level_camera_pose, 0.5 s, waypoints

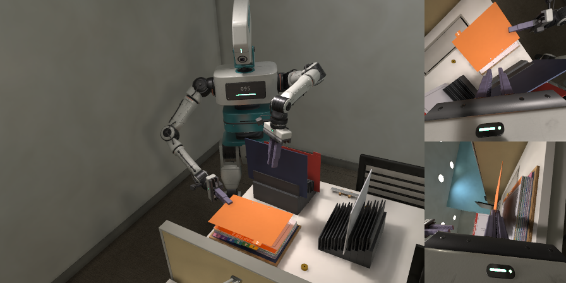R -34 1044 1248, 51 -1 -86, -1 100 -2, 0. L 163 837 1233, -16 98 -8, -43 0 90, 19. Base. Camera 1891, -5 50 87, 99 11 0
R491761562551499414499600498000 L541709558484598492457500590019 B500500500

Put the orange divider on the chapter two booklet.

R492765561551500414500600500000
